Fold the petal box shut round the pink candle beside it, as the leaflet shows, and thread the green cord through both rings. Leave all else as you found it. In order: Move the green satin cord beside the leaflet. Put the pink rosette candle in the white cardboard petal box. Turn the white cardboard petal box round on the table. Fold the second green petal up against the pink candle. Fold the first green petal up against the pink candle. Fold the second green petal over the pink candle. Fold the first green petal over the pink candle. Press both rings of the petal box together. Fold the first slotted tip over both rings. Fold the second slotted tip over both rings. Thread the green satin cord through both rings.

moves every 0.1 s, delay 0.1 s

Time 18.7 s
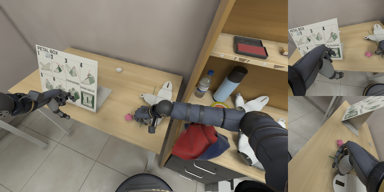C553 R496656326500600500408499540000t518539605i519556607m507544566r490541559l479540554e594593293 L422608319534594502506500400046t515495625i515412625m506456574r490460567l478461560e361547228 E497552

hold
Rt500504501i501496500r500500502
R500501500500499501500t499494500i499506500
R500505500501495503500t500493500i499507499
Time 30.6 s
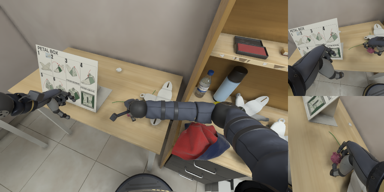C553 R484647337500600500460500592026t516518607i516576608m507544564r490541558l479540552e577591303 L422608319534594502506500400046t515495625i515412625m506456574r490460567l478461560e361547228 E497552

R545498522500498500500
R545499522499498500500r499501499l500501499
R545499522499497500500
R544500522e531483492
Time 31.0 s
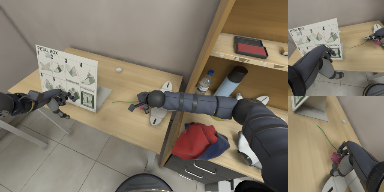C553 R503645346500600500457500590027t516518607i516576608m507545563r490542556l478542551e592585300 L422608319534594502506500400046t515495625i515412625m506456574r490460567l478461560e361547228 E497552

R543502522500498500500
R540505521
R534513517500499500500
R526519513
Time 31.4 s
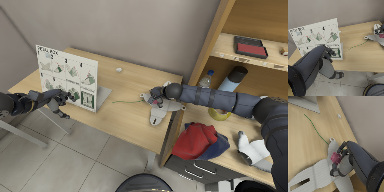C553 R520647356500600500455500589027t516518607i516576608m507545563r490542556l478542551e602580296 L422608319534594502506500400046t515495625i515412625m506456574r490460567l478461560e361547228 E497552

R518522508
R511521506
R506517503
R502514501
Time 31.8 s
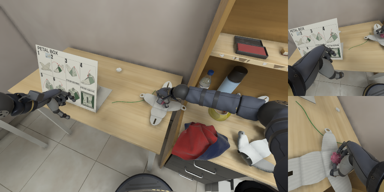C553 R527656359500600499454500589027t516518607i516576608m507545563r490542556l478542551e602583295 L422608319534594502506500400046t515495625i515412625m506456574r490460567l478461560e361547228 E497552

R500508500
hold
hold
hold
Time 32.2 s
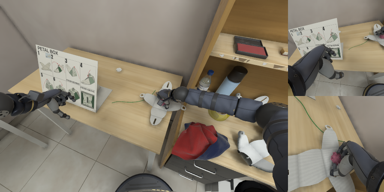C553 R528658360500600500454500589027t516518606i516576607m507545563r490542556l478542551e602584295 L422608319534594502506500400046t515495625i515412625m506456574r490460567l478461560e361547228 E497552

R500500499t500502500i500497500
R500498499t500500501i500499500
R500496500t499498500i500501500
R500494500t500497501i500503501e502494502
R500492500t499496503i499504504
R500492500t499493508i499508511m500499503r500499502l500499501
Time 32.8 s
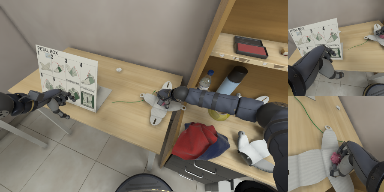C553 R528656359500600500454500589030t516516607i516578608m507545563r490542556l478542551e602582295 L422608319534594502506500400046t515495625i515412625m506456574r490460567l478461560e361547228 E497552

R500489500t500490513i500511516m500499507r500498506l501497503
R500484501501499500500t499486514i500513513m500498507r500499505l500499504
R500476501502497499500t500490509m500499507l501499503
R501471502503494497500t503494504m500500505r500500502l501499506
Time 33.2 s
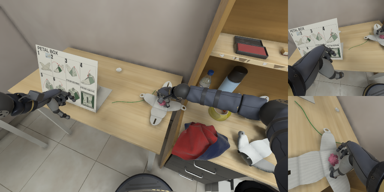C553 R528651360500600501453499589050t515503622i515593625m507543569r490541561l478540554e604579295 L422608319534594502506500400046t515495625i515412625m506456574r490460567l478461560e361547228 E497552

R501476503505490495500t502498501r500500502
R501486504507487493500t500499500
R501493505508485492500m500500501r500500502
R501495505509485492500r500500502
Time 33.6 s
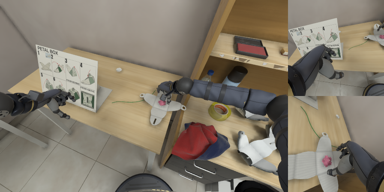C553 R528642361508599510440497580054t516500624i515594626m507544573r490541563l479539559e606574296 L422608319534594502506500400046t515495625i515412625m506456574r490460567l478461560e361547228 E497552

R502496505509485493500r500500502
R502497505508485493500r500500502e502491502
R502498505508485493500e501488504
R502498505508485493500e501491503
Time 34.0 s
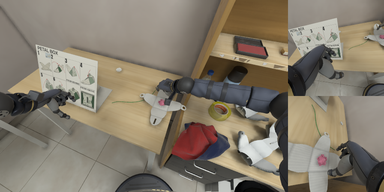C553 R529641364515596525424495564054t515499624i515594626m507543574r490540565l479539559e606571297 L422608319534594502506500400046t515495625i515412625m506456574r490460567l478461560e361547228 E497552

R503498505508485492500
R503497505508485492500
R502497505508485493500
R502498504508487494500
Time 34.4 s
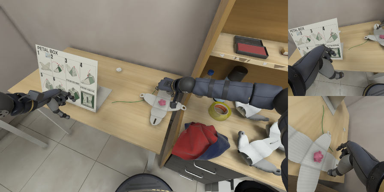C553 R530639367518590540411498545054t515499624i515594626m507543574r490540566l479539559e607567298 L422608319534594502506500400046t515495625i515412625m506456574r490460567l478461560e361547228 E497552

R502499503505492496500
hold
hold
R500500500500500500500
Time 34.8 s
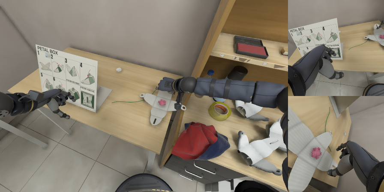C553 R531639368518587547407500536054t515499624i515594626m507543574r490540566l479539559e607566298 L422608319534594502506500400046t515495625i515412625m506456574r490460567l478461560e361547228 E497552

hold
Rt500499500i500502500
Rt500495500i500506499
Rt500491500i500509499
Rt500490499i500509498
hold
Rt500497499
